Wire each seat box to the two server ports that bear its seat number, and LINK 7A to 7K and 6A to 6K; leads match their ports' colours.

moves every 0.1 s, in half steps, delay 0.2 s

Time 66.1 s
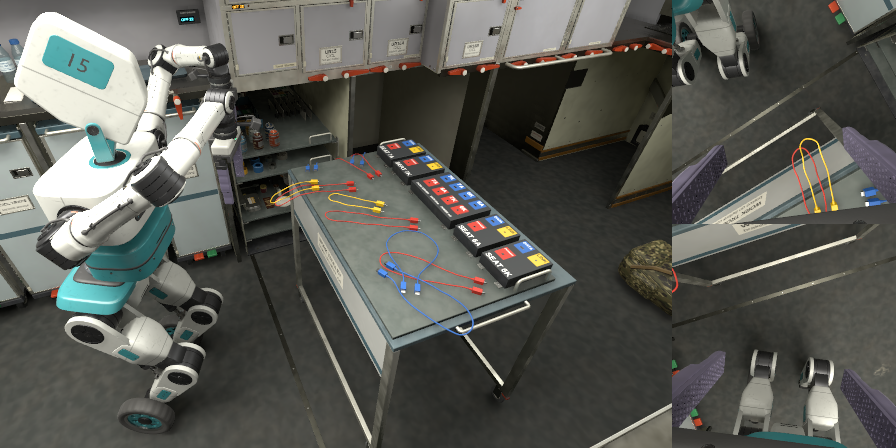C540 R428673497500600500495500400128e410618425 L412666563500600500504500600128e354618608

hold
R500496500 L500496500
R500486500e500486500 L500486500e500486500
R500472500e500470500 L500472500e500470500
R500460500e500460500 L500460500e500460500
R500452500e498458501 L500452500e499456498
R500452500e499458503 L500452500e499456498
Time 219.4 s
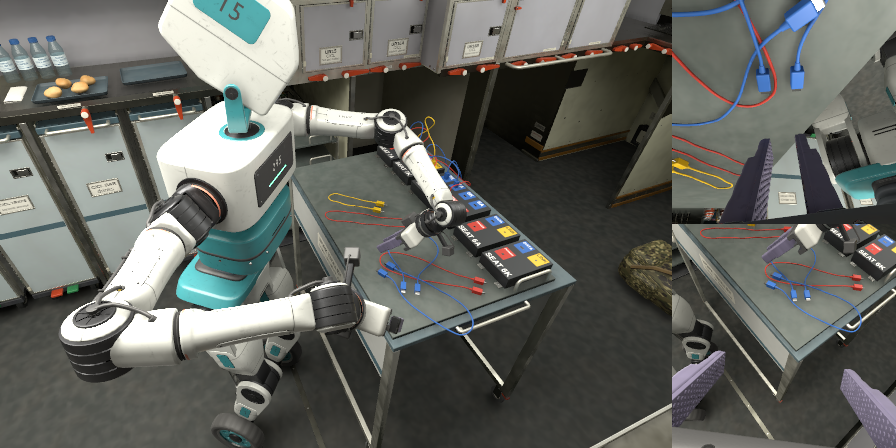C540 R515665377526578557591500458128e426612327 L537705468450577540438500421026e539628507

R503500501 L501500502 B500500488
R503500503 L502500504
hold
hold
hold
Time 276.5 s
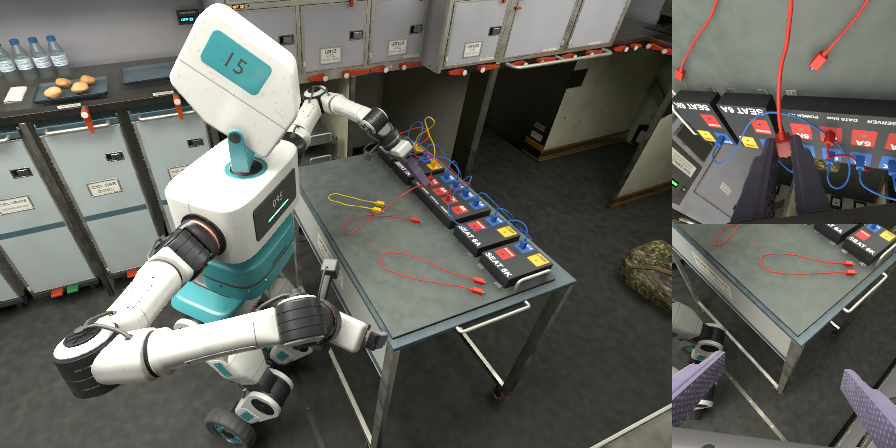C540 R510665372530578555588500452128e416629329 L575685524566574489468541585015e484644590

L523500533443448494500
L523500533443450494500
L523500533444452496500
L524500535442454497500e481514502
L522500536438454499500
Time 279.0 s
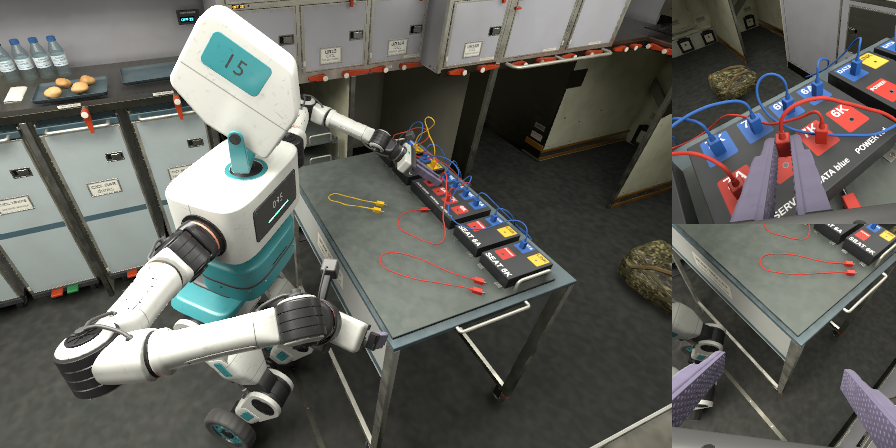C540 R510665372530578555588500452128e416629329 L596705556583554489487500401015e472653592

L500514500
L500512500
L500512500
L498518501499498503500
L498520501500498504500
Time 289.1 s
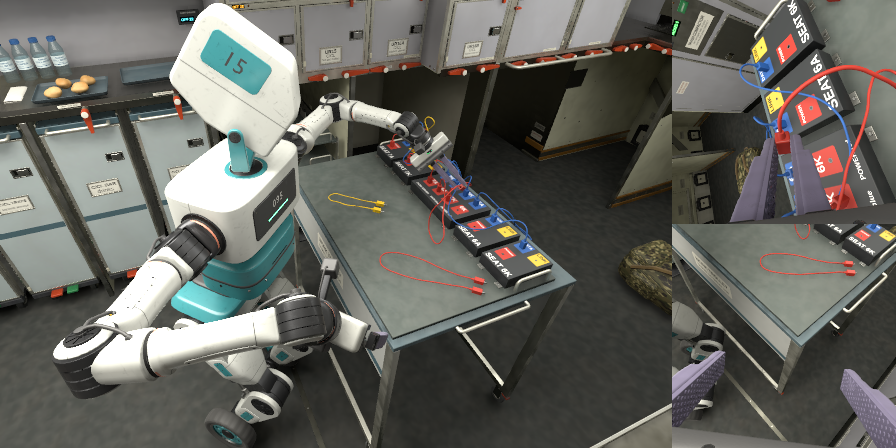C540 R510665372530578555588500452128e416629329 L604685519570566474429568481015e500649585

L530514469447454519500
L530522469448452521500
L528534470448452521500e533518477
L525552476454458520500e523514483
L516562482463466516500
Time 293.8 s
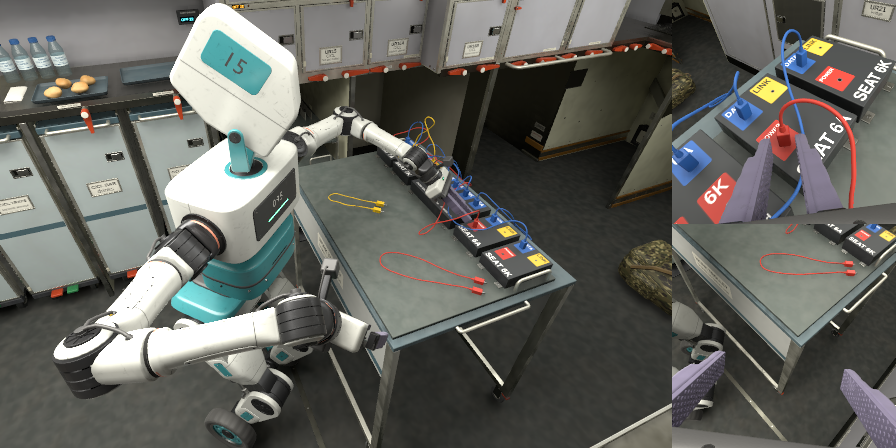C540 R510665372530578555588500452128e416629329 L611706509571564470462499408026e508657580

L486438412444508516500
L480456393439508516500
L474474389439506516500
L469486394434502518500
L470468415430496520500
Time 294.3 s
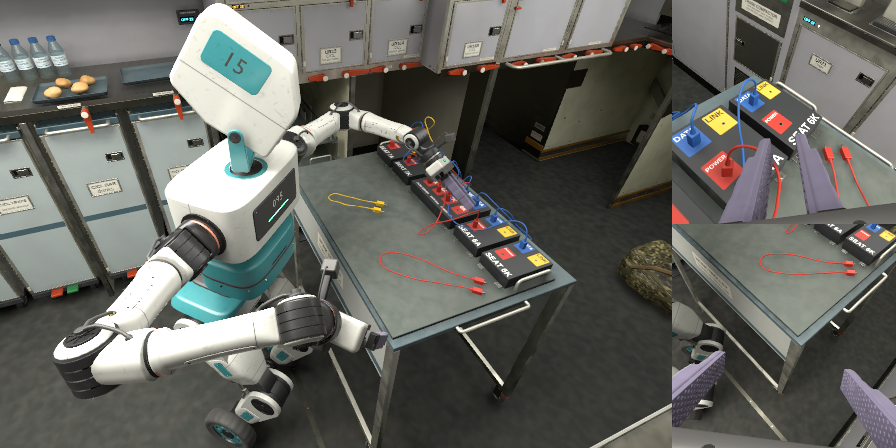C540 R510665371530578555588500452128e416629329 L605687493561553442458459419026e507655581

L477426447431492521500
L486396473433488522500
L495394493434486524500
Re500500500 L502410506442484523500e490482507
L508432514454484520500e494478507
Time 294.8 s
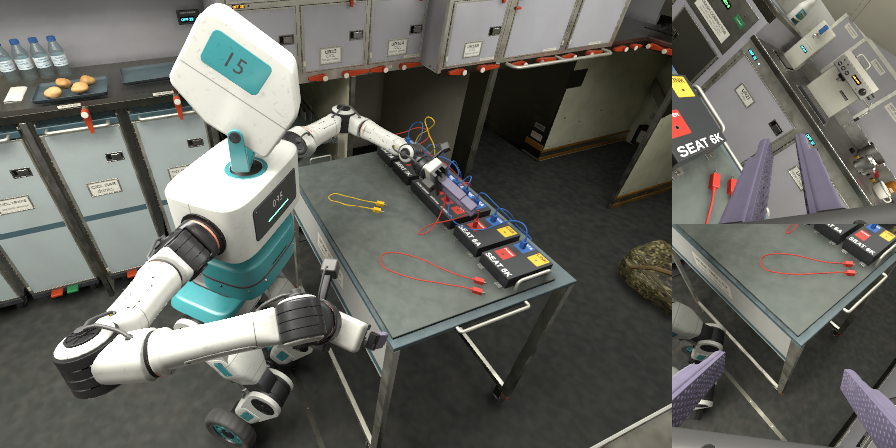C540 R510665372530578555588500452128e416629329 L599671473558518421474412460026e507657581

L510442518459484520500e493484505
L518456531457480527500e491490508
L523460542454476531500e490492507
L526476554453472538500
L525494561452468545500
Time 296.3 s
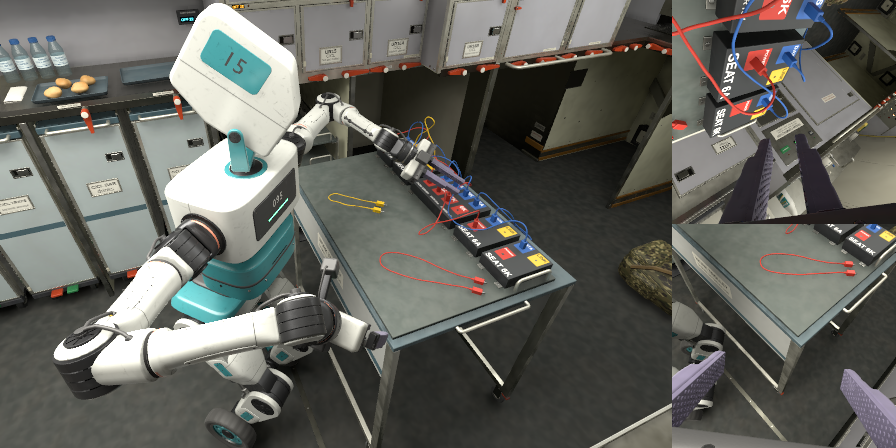C540 R510665372530578555588500452128e416629329 L595679507584547471551454573026e495649587

L387538501496494550500
L388534499496496550500
L403542498498498551500
L427550497499500548500
L462552497499500533500
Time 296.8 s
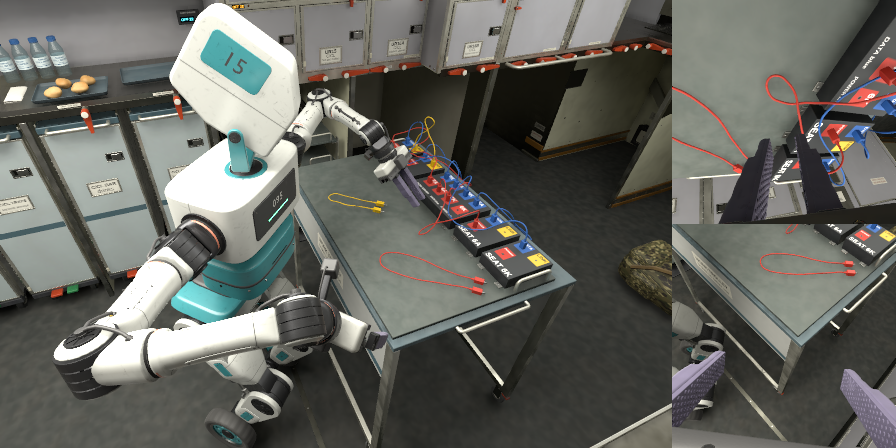C540 R510665372530578555588500452128e416629329 L566693508556578474558485580026e488646589

L488546498500500515500
L499524498
L502506499
hold
hold
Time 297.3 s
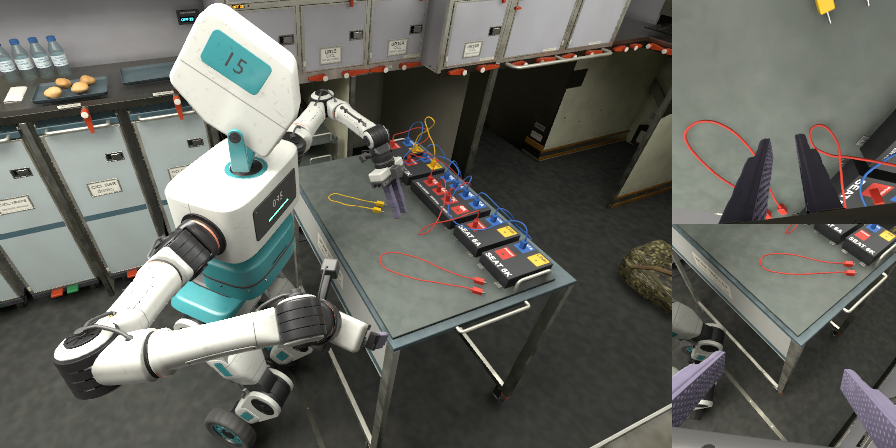C540 R510665372530578555588500452128e416629329 L555705507535590474560500580026e491647588

B500500501
B500500511
B500500529
R501500502 L499500503 B500500546
B500500556
R501500502 L499500503e495506504 B500500560
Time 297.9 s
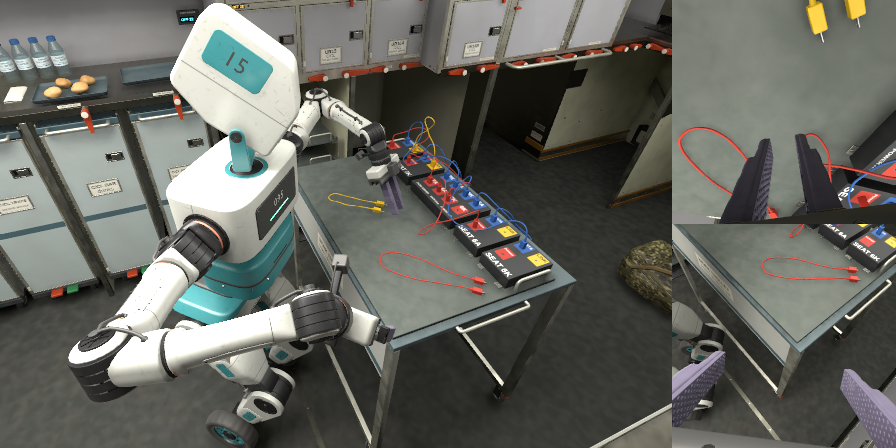C540 R515665376527578557590500457128e422629329 L553705515537590476556500583026e486647591

B500500557
B500500546
B500500530
L501500497 B500500513
R498500496 L503500497
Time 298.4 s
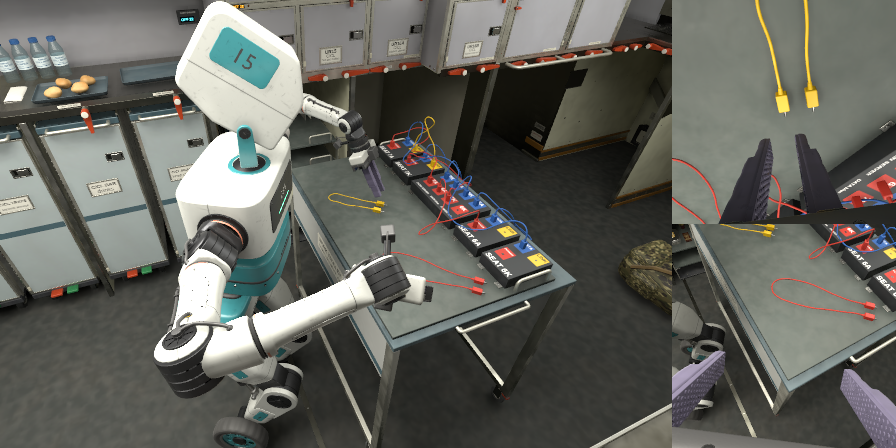C540 R531665395515578561597500477128e450629330 L540705539541590483538500593026e458647599

hold
L500500500
hold
hold
L500518500
L502536499
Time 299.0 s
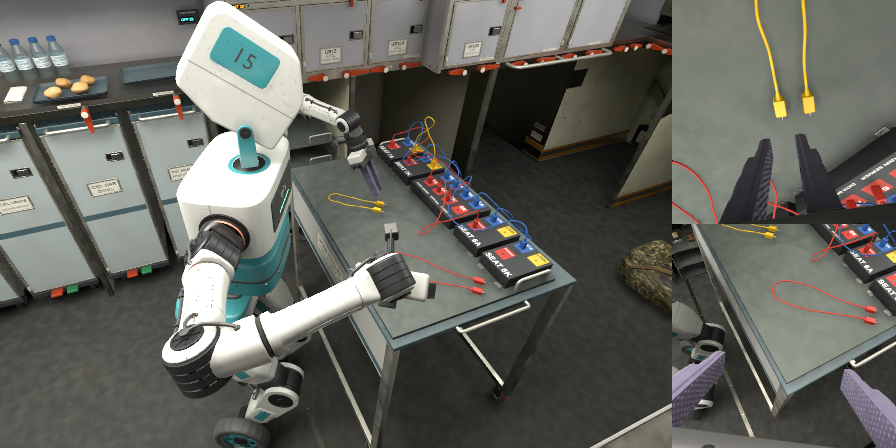C540 R531665396514578561597500478128e453629330 L539705539541590484537500593026e455648600

L502552499
L499562498
L499556498
L500544500
L500532500
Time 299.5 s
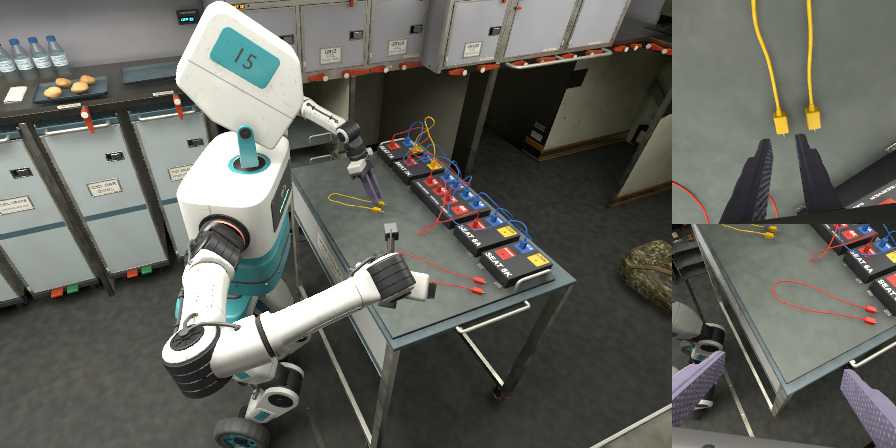C540 R531665396514578561597500478128e453629330 L539716539541590484537500593026e456648600

L500522500
L500512500
hold
hold
hold
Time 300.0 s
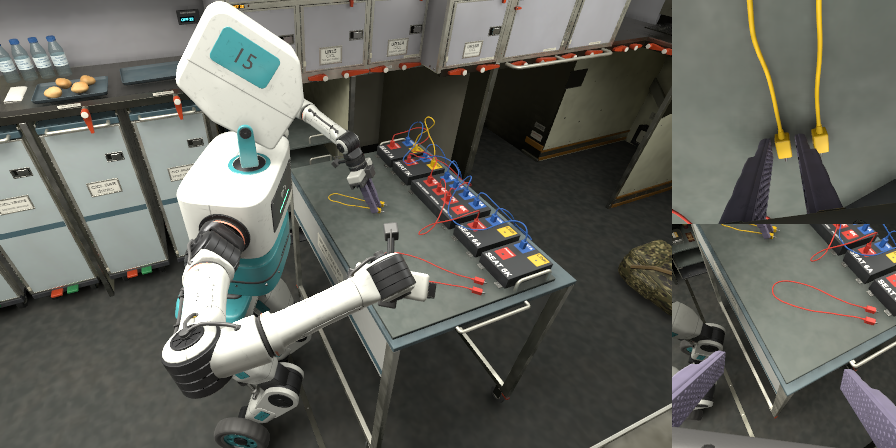C540 R532665396514578561597500478128e453629330 L539724539541590484537500593026e458648600

L500498500500500500474
hold
L500500500
hold
hold
hold
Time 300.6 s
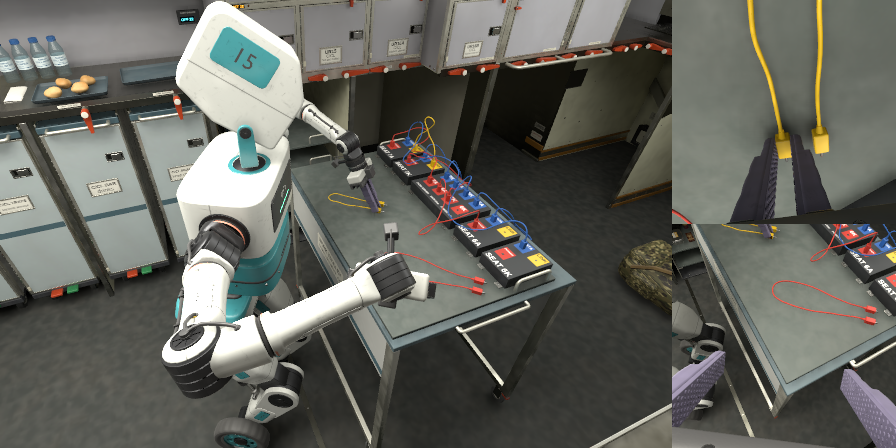C540 R531665396514578561597500478128e453629330 L539724539541590484537500593015e458648600

L500490500
L500472500
L500450500
L500432500
L500424500
L500420500
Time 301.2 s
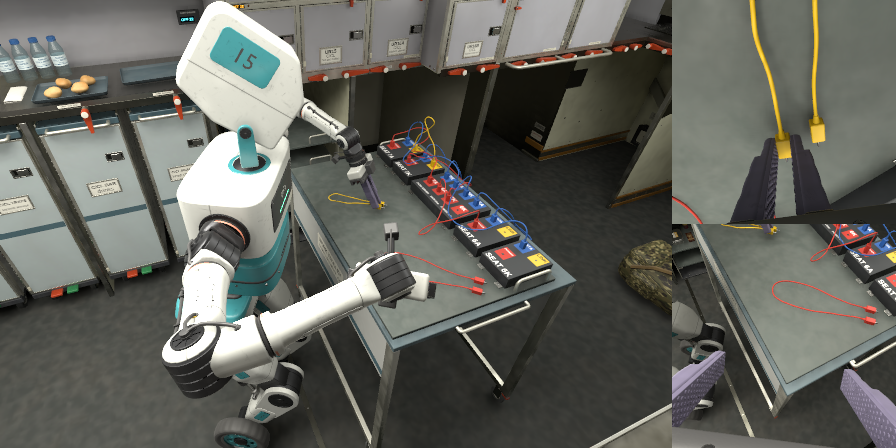C540 R532665396514578561597500478128e453629330 L539718539541590484537500593015e456648600

L500428500
L500444500
L500466500
hold
L502498499
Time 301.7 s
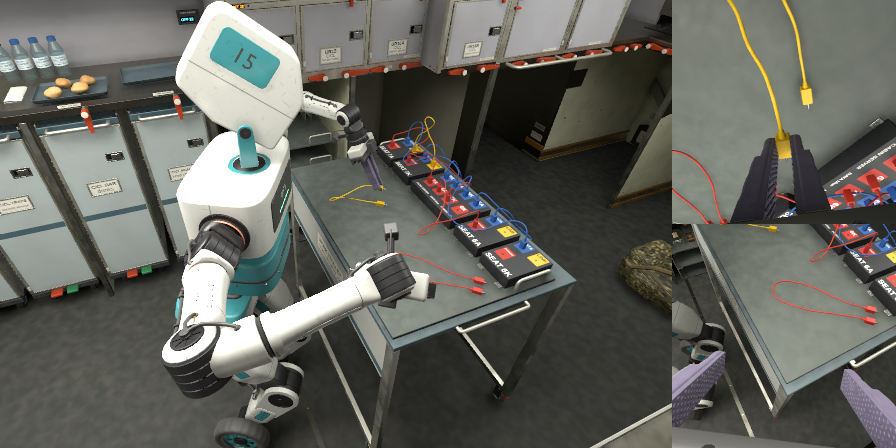C540 R531665396514578561597500478128e453629330 L539698539541590484537500593015e456647600

hold
hold
hold
hold
hold
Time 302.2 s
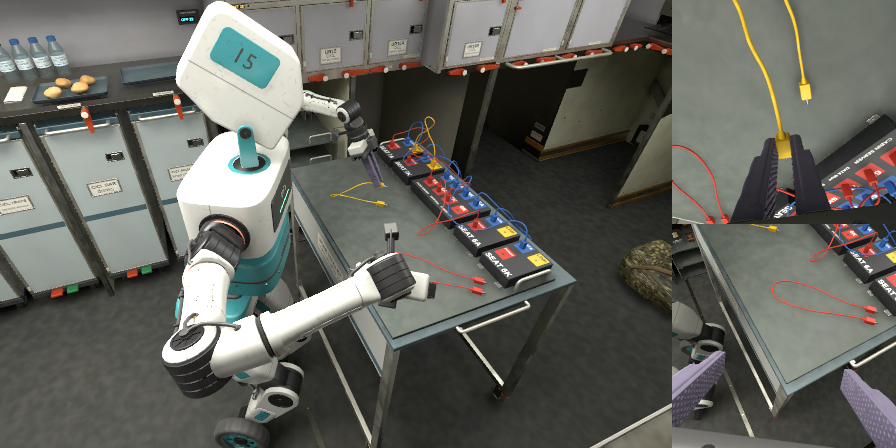C540 R532665396514578561597500478128e453629330 L539696539541590484537500593015e457647600

hold
B500500499
B500500493
B500500483
B500500471
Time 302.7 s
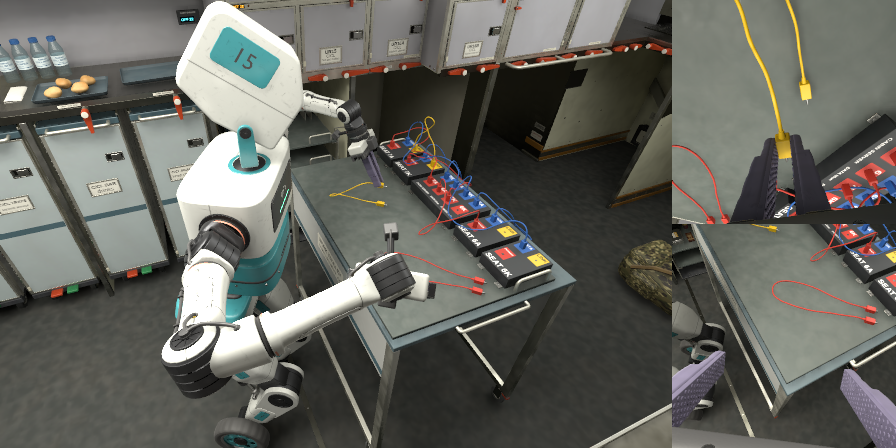C540 R531665395514578561597500477128e453629330 L540697539541590484537500593015e457647600

R499500498 B500500460
L501500497 B500500450
R499500498 B500500442
B500500435
B500500430
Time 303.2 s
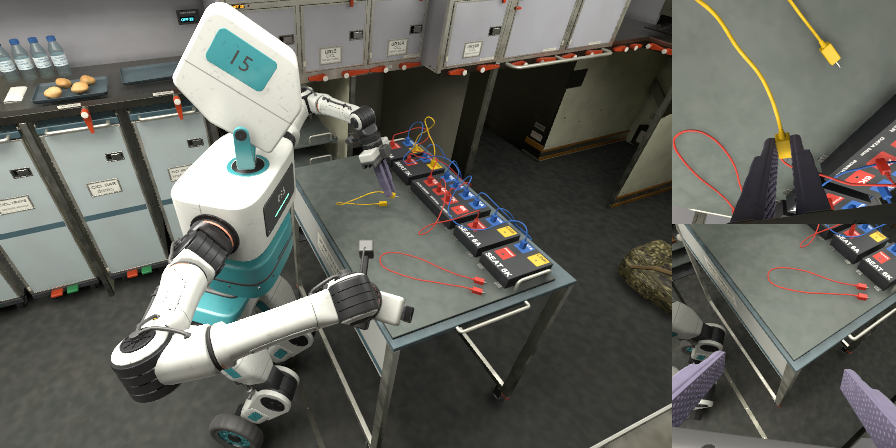C540 R520665382523578559593500463128e436629328 L549697522538590478550500587015e474647595

R497500499 B500500426
B500500424
B500500423
B500500425
B500500429
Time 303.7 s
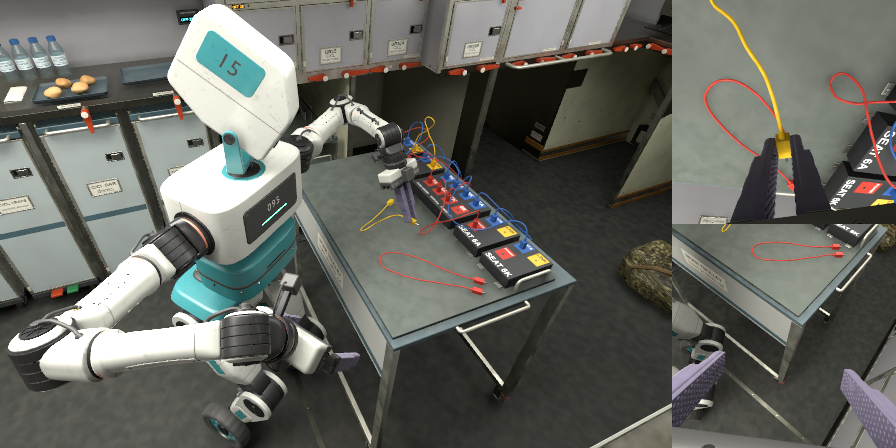C540 R494665360538578550579500439128e399629332 L561697487530590469572500569015e508648579

B500500434
B500500440
B500500449
R503500501 B500500458
B500500468
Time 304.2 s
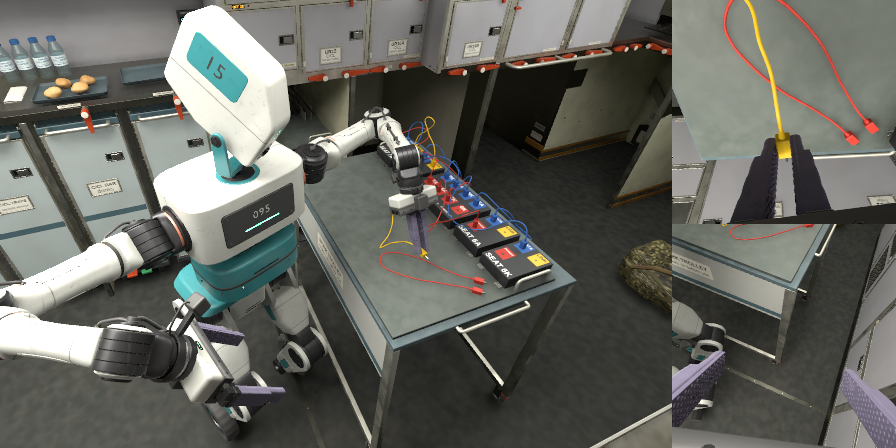C540 R465665348550578538561500421128e365629346 L562697453521590462587500549015e536648555

B500500479
L501500502 B500500491
R503500501
L501500502
hold
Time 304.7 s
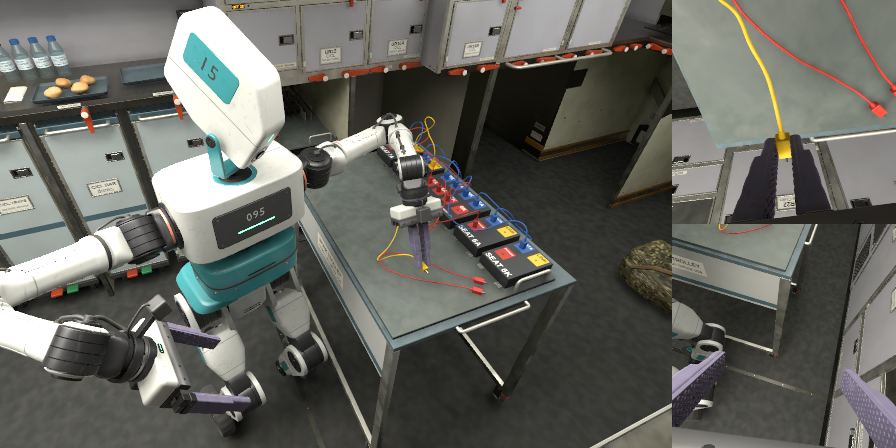C540 R455665345553578534554500416128e353629353 L561697442518590460591500541015e545648543

hold
hold
hold
hold
hold
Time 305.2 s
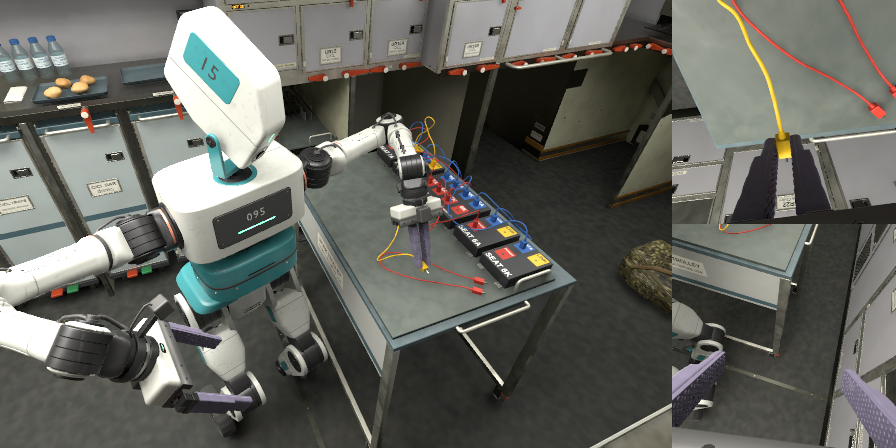C540 R456665346553578534554500416128e353629353 L561697443518590460591500541015e544647544

hold
hold
hold
hold
L500470500
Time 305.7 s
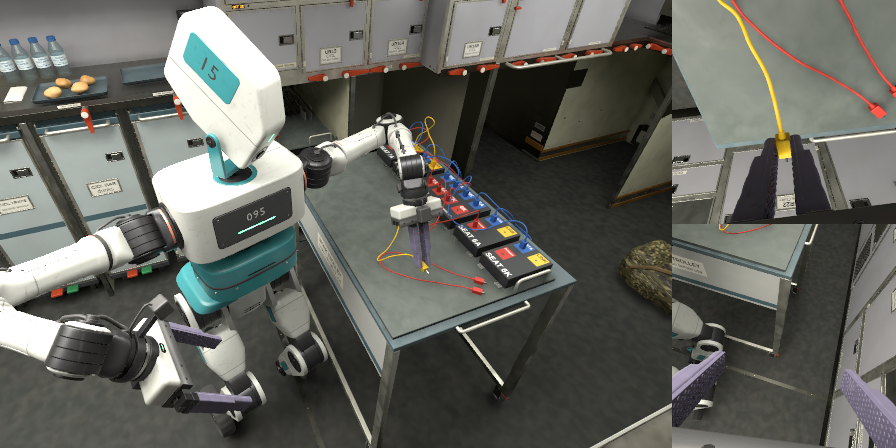C540 R456665346553578534554500416128e353629353 L561697443518590460591500541015e544647544

L503444497500502500500
L520444476503516492500
L542458451506532484500
L567476438514546477500
L584494442519556468500
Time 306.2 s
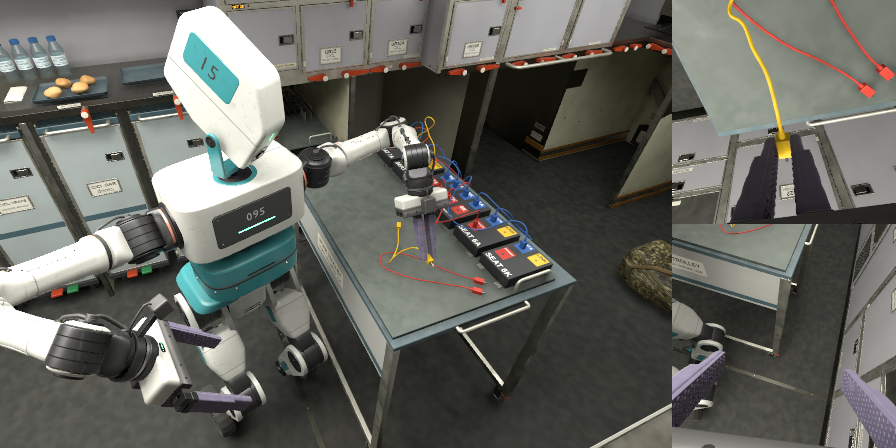C540 R455665346553578534554500416128e353629353 L564686439518590460594496533015e548648540

L591502469527556462500
L593502503535550456500
L594500535543542453500
L594500561547538453500
L592500582548534460500
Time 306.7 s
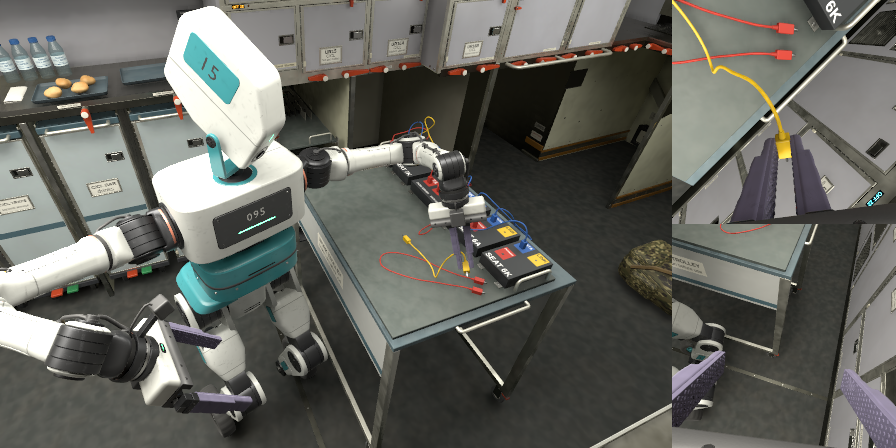C540 R456665346553578534554500416128e353629353 L587685432529592473591464479015e559652520

L586498593548528464500
L580500598547524468500
L576500600546522471500
L573502601544518472500
L569506603543516475500
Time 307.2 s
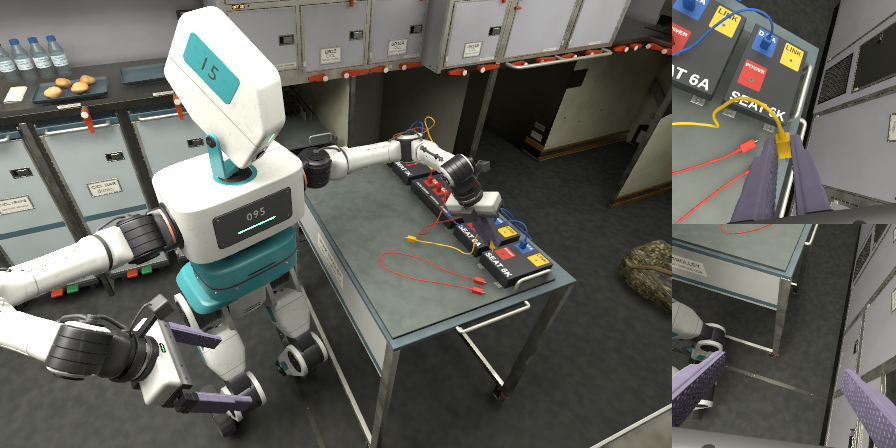C540 R456665346553578534554500416128e353629353 L611685455556583501565457437015e558652523

L569510603544516476500
L567514604545514478500
L564522603546512480500
L563532599546510480500
L552544584542508482500
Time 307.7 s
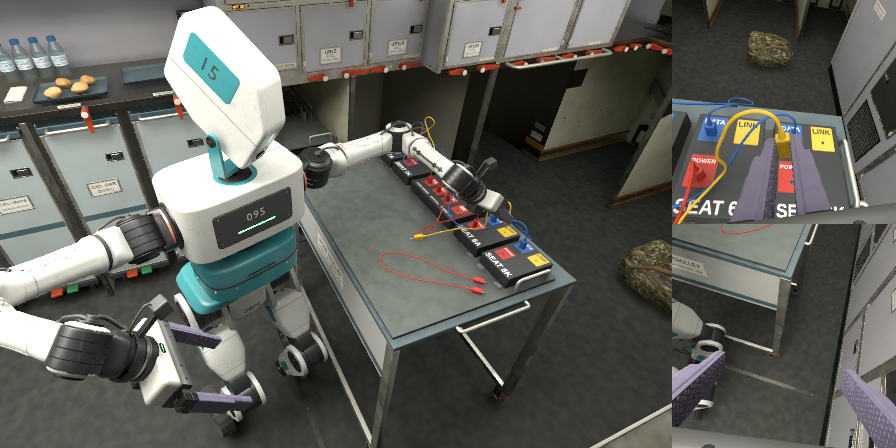C540 R456665346553578534554500416128e353629353 L630688484574563523546477414015e550650536

L538554562535506485500
L521556532522502490500
L506550508
L497530499
L498508501500500500500
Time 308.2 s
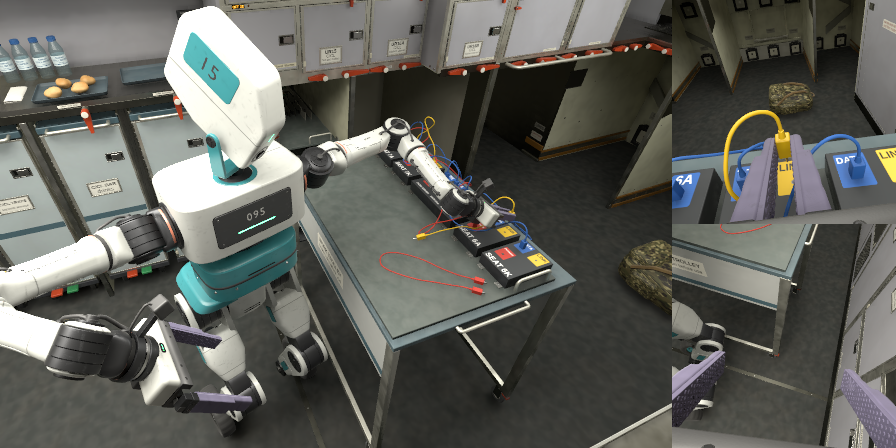C540 R456665346553578534554500416128e353629353 L641701501582544536540500408015e548650540

hold
L500500500
L499502498
L498512494
L496522491499500498500
L498524494
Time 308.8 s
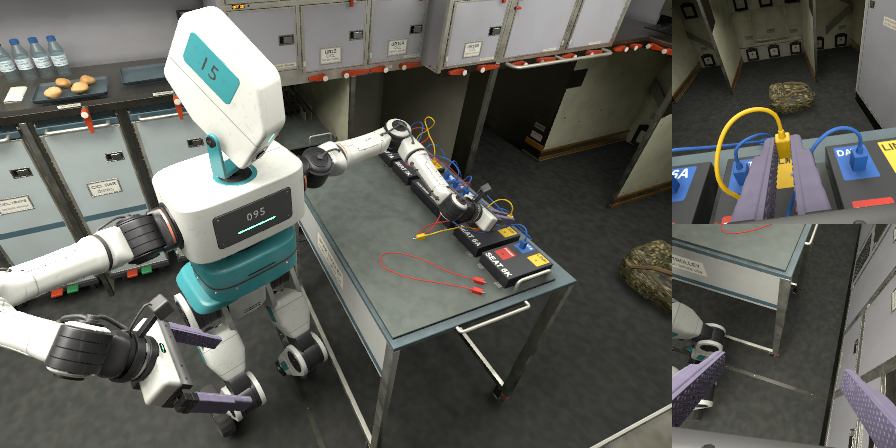C540 R456665346553578534554500416128e353629353 L640703501583544536540500408015e549651539

L499518498
L500512500
L500512500
L500518500501500502500
L497528499500500504500
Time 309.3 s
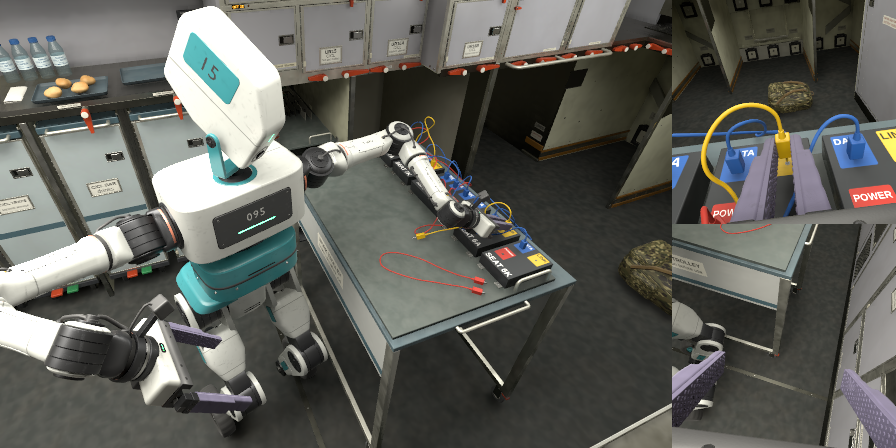C540 R456665346553578534554500416128e353629353 L640708500583543536540500408015e550652537

L498542501500500509500
L496552500500500511500
L494562501501500513500
L492572501499500518500
L492576501
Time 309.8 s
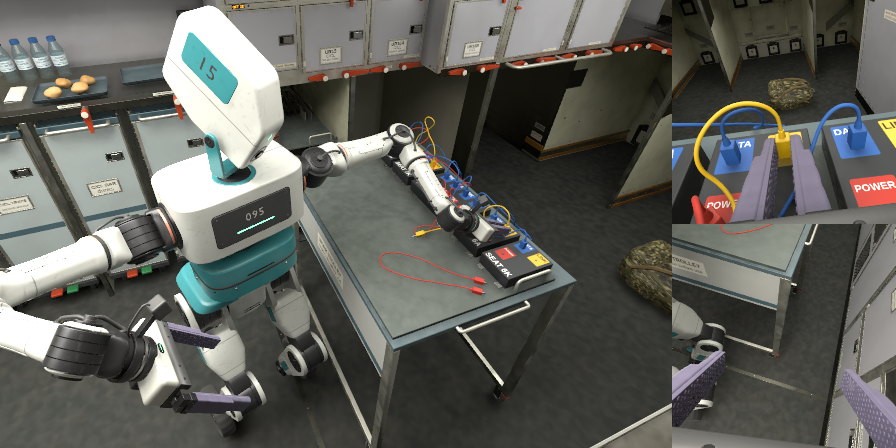C540 R455665346553578534554500416128e353629353 L640712500583543536540500408015e551653536

L492570501
L496542502500502511500
L498520501499502507500
L501502502499502503500
L503488501500502500500
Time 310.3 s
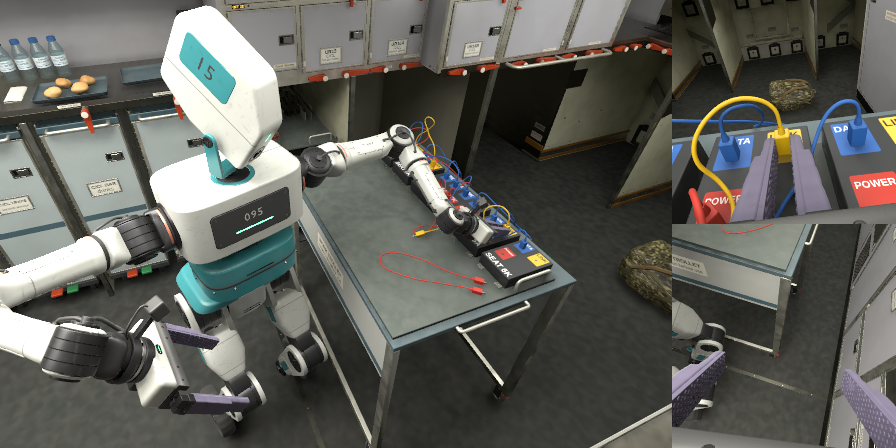C540 R455665345553577534554500416128e353629353 L640713500583543536540500408015e551654535

L501490502
L501494502
L501496502
hold
hold
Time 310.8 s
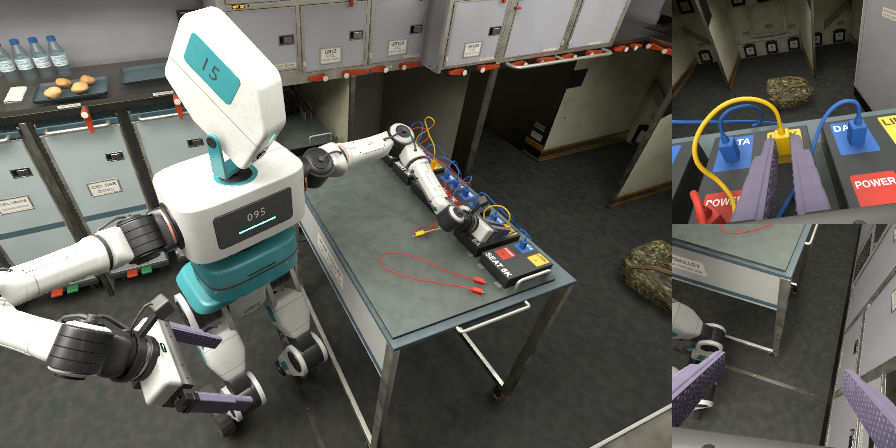C540 R456665346553578534554500416128e353629353 L640713500583544535539500408015e550653536

L501496502500500500511
hold
hold
hold
hold
hold
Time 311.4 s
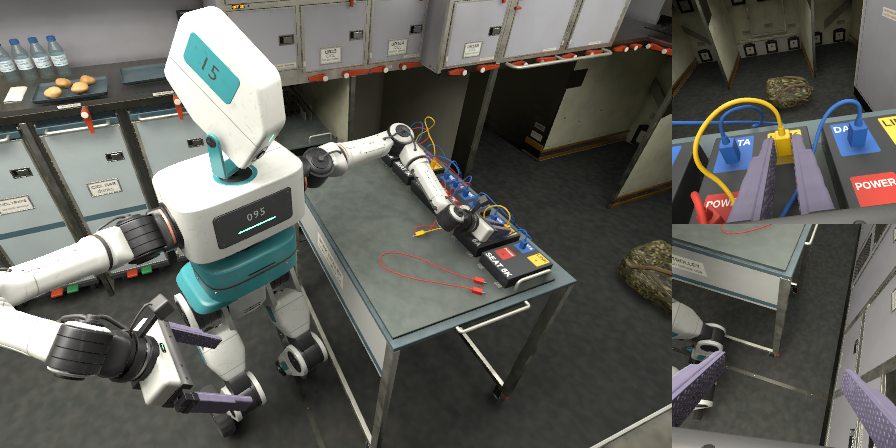C540 R456665346553578534554500416128e353629353 L640712500582544535539500408026e550653537

L486494493
L465478485
L453450481
L452420484
L448402492503500501500
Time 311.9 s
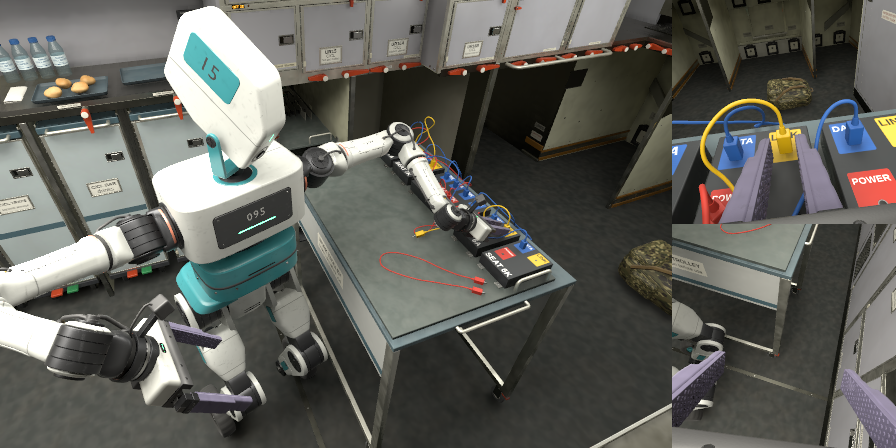C540 R456665346553578534554500416128e353629353 L636710498583544535539500408026e550652537

L439396505507502501500
L419420514508504508500
L395460520506506519500e457480543
L390488522502506534500e453484542
L399500522496504550500e454486540
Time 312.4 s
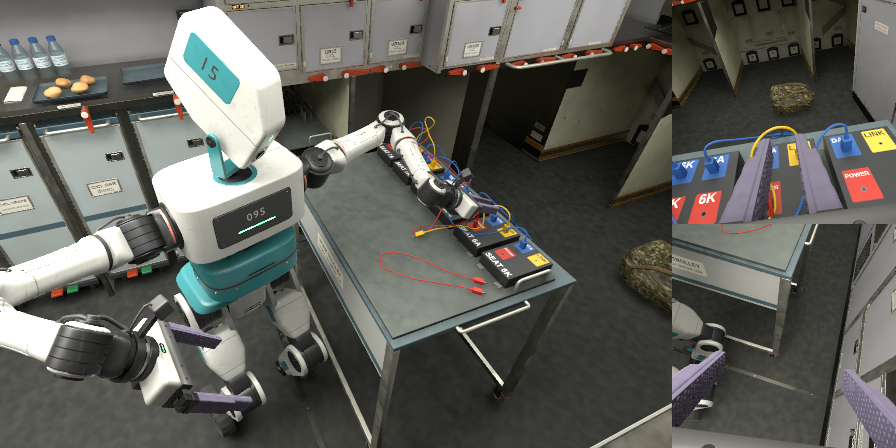C540 R456665346553578534554500416128e353629353 L619686497582545535537504407026e543645545

L408504520490504561500e461494530
L415502515485506570500e470506526
L421510513480508574500e477498517
L424520511476508576500e475474513
L430532511474506577500e479460507
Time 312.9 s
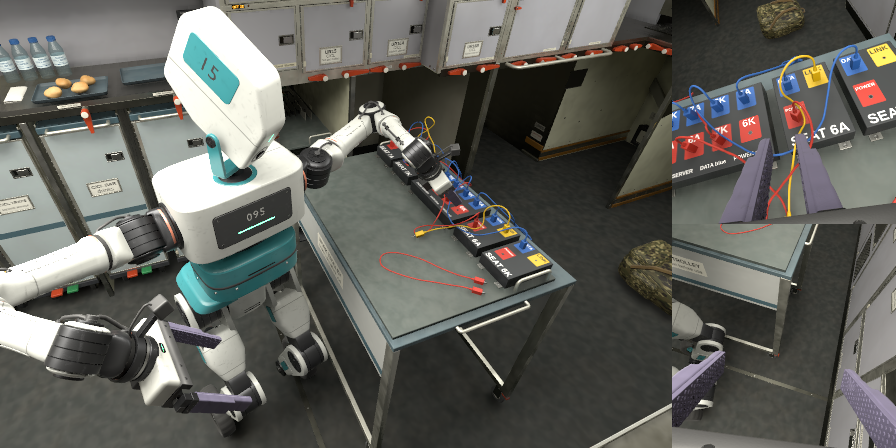C540 R456665346553578534554500416128e353629353 L592685503554580526527513405026e531643555

L439548509474506575500e495476498
L451566508476506565500
L469584505480504550500
L484584503489502531500
L494568501497500512500
